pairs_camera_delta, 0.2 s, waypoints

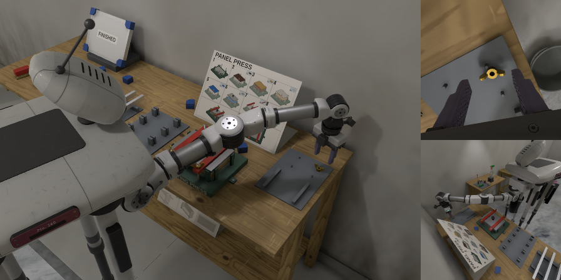R 417 59 1419, 0 76 65, 60 52 -61, 54. Base. Camera 1029, -1 -76 -65

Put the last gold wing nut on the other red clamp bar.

position x=-2 y=+3 z=+2
